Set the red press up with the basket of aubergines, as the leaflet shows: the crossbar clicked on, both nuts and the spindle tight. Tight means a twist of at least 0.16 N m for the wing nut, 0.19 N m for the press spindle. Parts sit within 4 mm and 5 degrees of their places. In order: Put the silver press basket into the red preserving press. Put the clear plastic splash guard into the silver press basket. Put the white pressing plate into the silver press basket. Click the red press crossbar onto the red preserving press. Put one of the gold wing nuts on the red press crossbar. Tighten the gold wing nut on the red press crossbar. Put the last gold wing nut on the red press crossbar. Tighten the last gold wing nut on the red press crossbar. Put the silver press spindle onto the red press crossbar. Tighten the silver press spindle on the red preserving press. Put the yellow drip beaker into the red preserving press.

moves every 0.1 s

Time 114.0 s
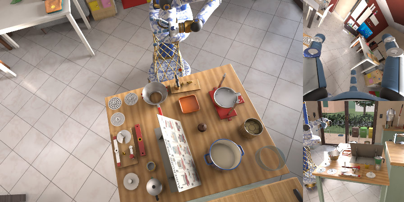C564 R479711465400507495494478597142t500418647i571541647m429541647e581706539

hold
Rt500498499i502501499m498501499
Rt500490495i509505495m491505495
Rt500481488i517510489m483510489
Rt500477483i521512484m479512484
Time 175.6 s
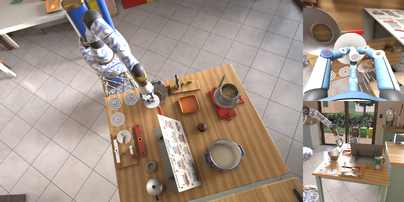C564 R474762376522595476468483407020t500483645i514509645m483509645e413656437

B531563500
B531563500
B530560500
B528556500
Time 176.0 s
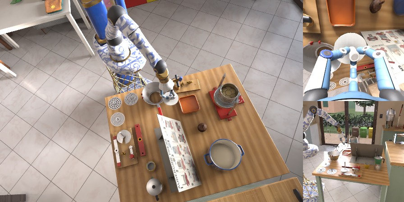C564 R501762379522595476468483407020t500483645i514509645m483509645e442656440

B526552500
B523547500
B521542500
B518536500
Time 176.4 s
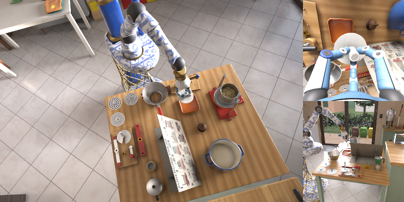C564 R527762382522595476468483407020t500483645i514509645m483509645e465656443

B515529500
B511522499
B507514500
B503507500
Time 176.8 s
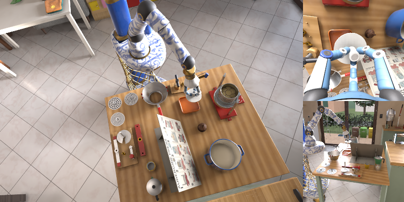C564 R538762383521595476468483407020t500483645i514509645m483509645e476656444

Rt499524485i478486486m530479475
hold
hold
hold
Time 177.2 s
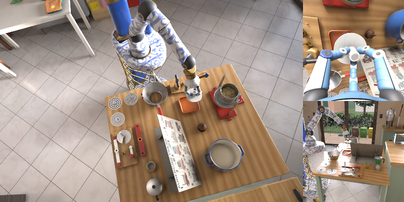C564 R538762384522595476468483407020t500483645i515509645m484510645e477656444

R501491500500499500500
R504483500
R514480501500498501500
R525482502501496501500
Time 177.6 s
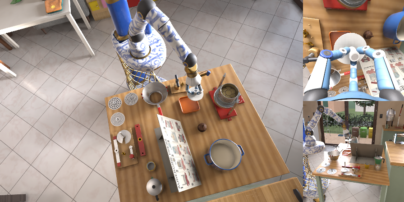C564 R540757384522595476469483406020t500483645i515509645m484510645e476655446

R538488503501495501500
R547492503500494501500t499524486m530478475
R553494503500493501500
R553494503501493501500
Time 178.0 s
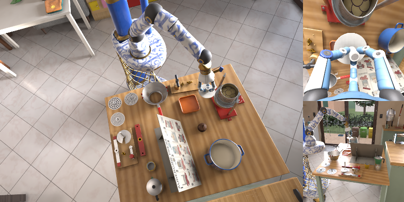C564 R560752385522595479479484404020t500483645i515509645m484509645e486661443

R553494503501493500500
R553495504500493500500
R551495504500494500500
R549497504500494500500
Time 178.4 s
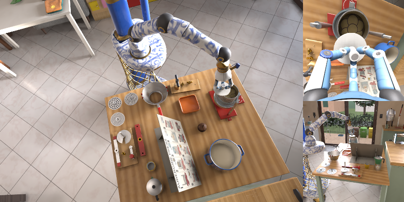C564 R582750387522596483488485402020t500483645i515509645m484509645e500675439

R537505502500495500500
R525513501
R512514500499498499500t499524486i478487487
R504512500
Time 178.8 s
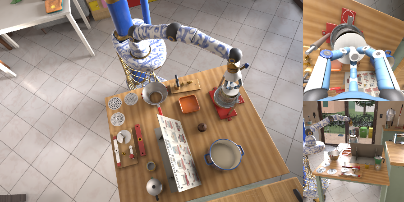C564 R594754388522596484494485401020t500483645i515509645m484509645e510687438

R501506500t499524485m530478474
Rt499524485
Rt499524485
Rt499524485
Rt499524486
hold
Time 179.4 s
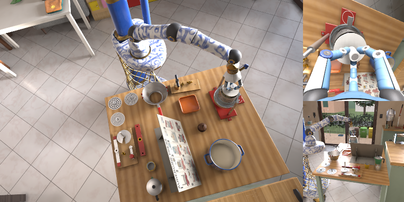C564 R594756388523596484494485401020t500483645i515509645m484509645e510687438

R499500499500500499500
R497500499500500497500
R496501499500500496500
R497502500
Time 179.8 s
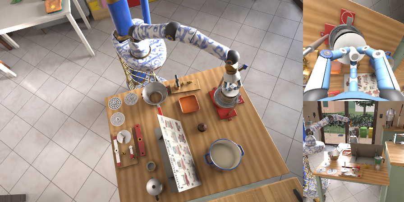C564 R593756388526595484493485401020t500483645i515509645m484509645e507685438

R499504500
R500505500
R500505500
R500505500
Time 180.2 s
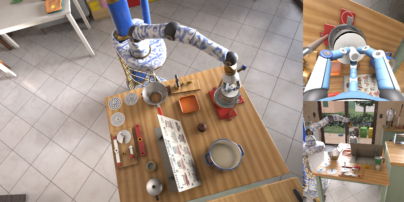C564 R593759388527595484493485401020t500483645i515509645m484509645e507685437

R500505500
R499505500
R499505500
R500505500
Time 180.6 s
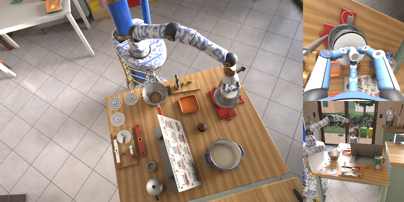C564 R593761388527595484493485401020t500483645i515509645m484509645e508685437

R500505500
R500505501
R499505501
R500505500
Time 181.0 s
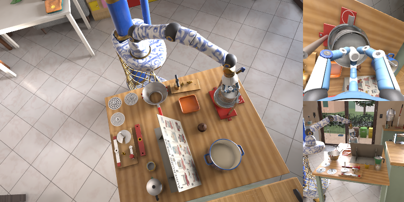C564 R593763388527595484493485401020t500483645i515509645m484509645e508686437

R500504500
R500504500
R499504500
R499505500
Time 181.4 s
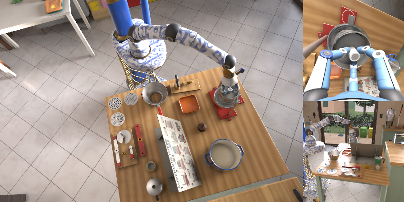C564 R593765388527595484493485401020t500483645i515509645m484509645e508687437

R500505500t499523486i478488487m528477475
R500499500t499523486m527478476
Rt499523486
R500500500t499524486m528478476
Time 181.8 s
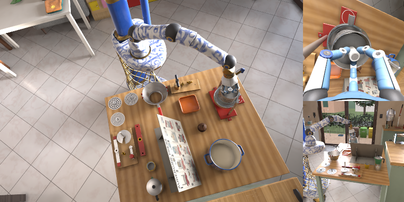C564 R593765388527595484493485401020t500482645i515509645m484509645e508687437

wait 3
Rt499517491i484491492m521484485
R500499500t500505498i495497498m507495497
Rt500499500i501500500m499500500
Rt500499500i501501500m499500500
Rt500499500i501501500m499501500
Rt500498500i501501500m499501500
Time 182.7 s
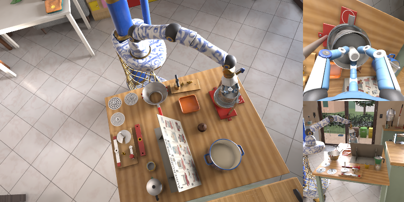C564 R593765388527595484493485401025t500480646i517510646m481511646e508687437

Rt500495500i506503500m496502500
Rt500494500i506503500m495503500
hold
Rt500498501i503502501m498501501
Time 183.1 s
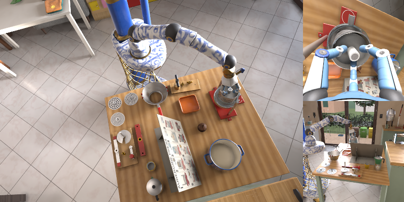C564 R593765388527595484493485401037t500474646i522513646m477513646e508687437

R499498500t500499501
R499491500
R500482500t500497500i503502500m497501500
R500470500499499499500t500491500i508504500m493504500
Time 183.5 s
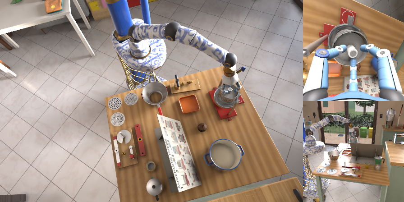C564 R593760388527595484494485401041t500471647i525514647m475514647e508685437

R498460499497497499500t500488500i510506500m490506500
R491452497495494497500
R483451495493491496500
R471457491491490496500
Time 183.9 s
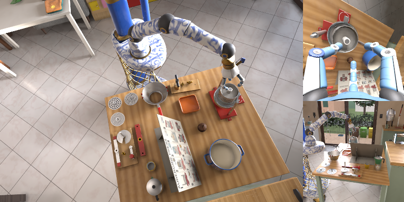C564 R588740386533592478503476403062t500460647i534519647m466519647e500674440

R463465488490490496500
R456476486489491498500
R452485484488491499500
R450490484488491501500
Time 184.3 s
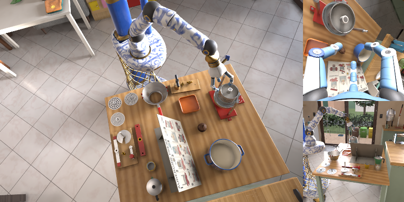C564 R569731379540585467515459410063t500460647i534520647m466520647e483658445

R449492484488491504500
R449493483490490507500
R450493483492490509500
R450493483493491510500
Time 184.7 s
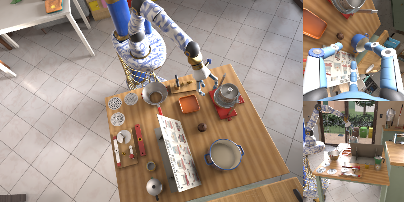C564 R550728373538584461529449419063t500460647i534520647m466520647e469651449

R449492483493490511500
R449492483493490511500
R449493482494490511500
R450493483494490512500
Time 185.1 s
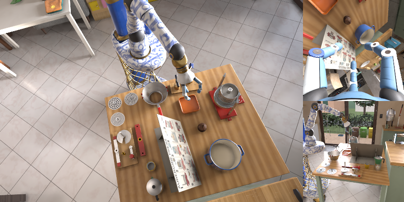C564 R528725365531585456549447431063t500460647i534520647m466520647e461648453

R450494483494489512500
R450495482494489512500
R450497482494489513500
R450500482495489513500
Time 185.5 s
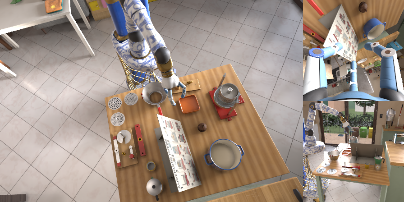C564 R506723357523585453568451445063t500460647i534520647m466520647e455646455

R450502482495489513500
R450506481495490513500
R451511481496490513500
R453516481496489513500
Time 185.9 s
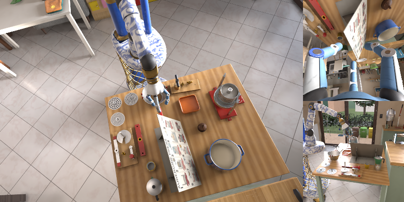C564 R482726348513585449585464462063t500460647i534520647m466520647e451647453

R455520481497489513500e487506485
R457525481497489512500
R460530481497490512500
R464535482498490512500
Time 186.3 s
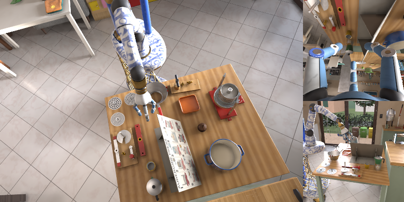C564 R466736341507585447594477476063t500460647i534520647m466520647e446650445

R468539483498489511500
R472543484499489510500
R477546485501490509500
R483546486506490508500
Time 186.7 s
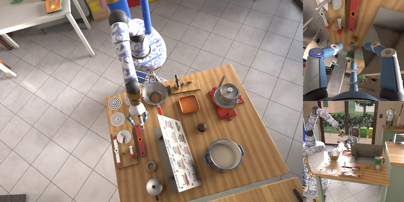C564 R453757333502586449600493493063t500460647i534520647m466520647e441657433

R486546487511490507500
R489546488515491505500
R493545489516491504500
R494544491516491503500
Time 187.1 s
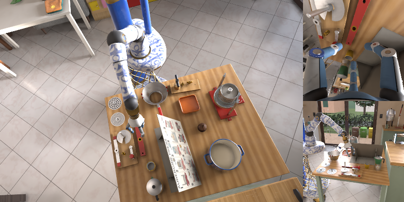C564 R449774328501594467600501506063t500460647i534520647m466520647e436673417

R496544491515491503500
R498545491516491502500
R500543491515492502500
R500537493513494502500
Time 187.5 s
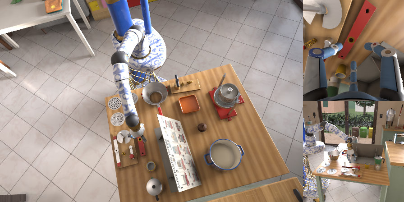C564 R448795325501600492598501520063t500460647i534520647m466520647e436695403

R500530495511495501500
R500521496506497500500
R500515497
R500507499
